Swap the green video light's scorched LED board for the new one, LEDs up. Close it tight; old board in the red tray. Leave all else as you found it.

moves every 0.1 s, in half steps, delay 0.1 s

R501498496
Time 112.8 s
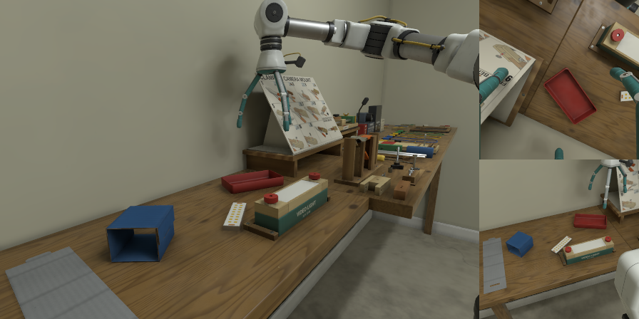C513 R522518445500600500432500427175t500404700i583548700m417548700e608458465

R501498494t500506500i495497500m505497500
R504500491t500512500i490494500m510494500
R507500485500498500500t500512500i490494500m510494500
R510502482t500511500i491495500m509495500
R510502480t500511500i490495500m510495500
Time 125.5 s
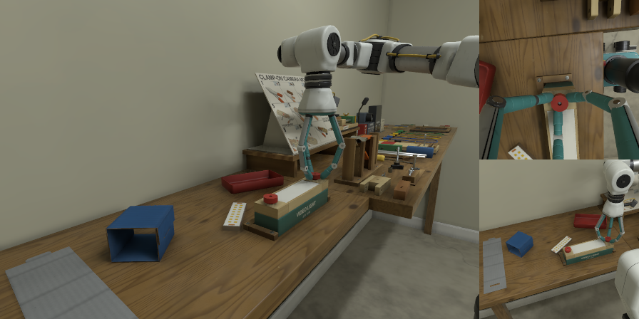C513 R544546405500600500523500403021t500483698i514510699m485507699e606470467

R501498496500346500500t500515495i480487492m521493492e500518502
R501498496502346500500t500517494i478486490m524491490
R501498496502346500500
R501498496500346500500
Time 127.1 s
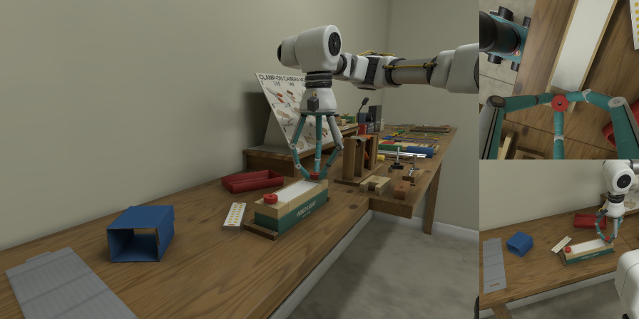C513 R544546405500600500431500572021t500483698i515509699m486508699e604482468

R497498495500346500500t500499500i500500501m500501500
R499498496500372500500i501501500m499501500e504510501
R499498496500420500500t500499500i502501500m499502500
R499498496500490500500t500499500i502501500m499502500
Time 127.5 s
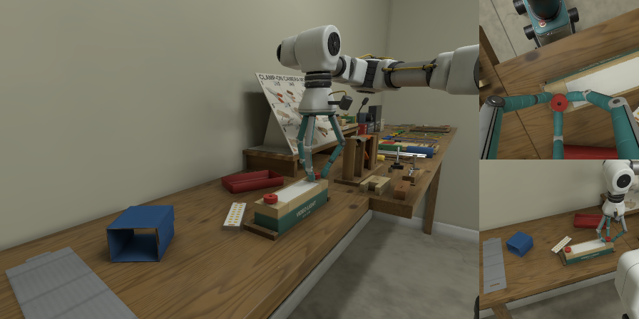C513 R544546405500600500400500495024t500481698i516510699m483508699e603484468

R499500496500562500500t500498500i503501500m499502500
R501498496500616500500t500497500m499502500
R501498496500642500500e510486502
R501498496500650500500i501501500m498501500
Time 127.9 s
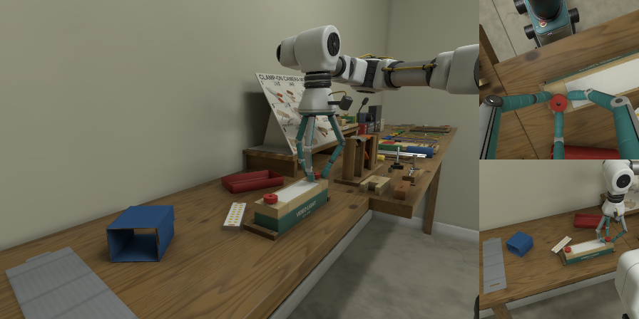C513 R544546405500600500401500512030t500479699i519511699m482510699e603484468

R500498498500652500500t500499500i501501500m498501500
R500498498500654500500t500498500i501501500
R500498498500654500500t500498501e512486502
R501498496500654500500i501500500
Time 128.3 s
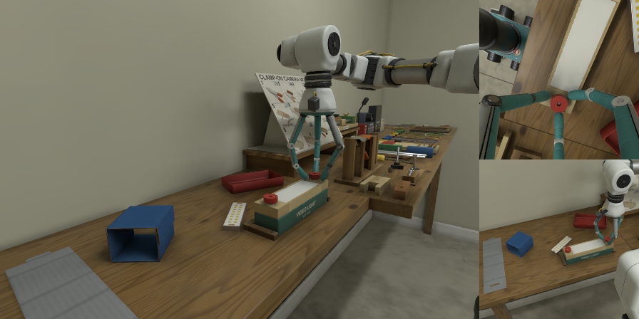C513 R544546405500600500446500584034t500477699i520512699m480511699e604481468

R501498496500654500500
R501498496500652500500m499501500e510488502
R500498498500652500500
R500498498500652500500e508484500
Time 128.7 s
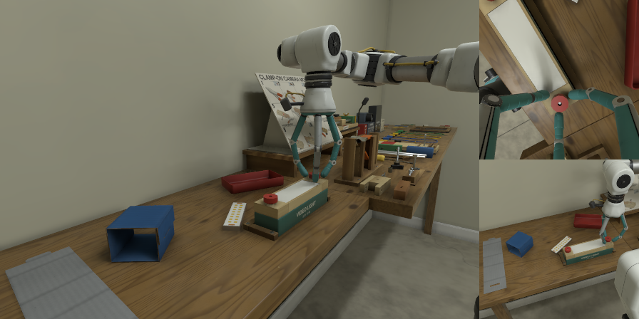C513 R544546404500600500532500595035t500476700i521512699m479512699e604479468

R499498496500654500500
R499498496500654500500
R501498496500654500500e510480500
R500498498500654500500
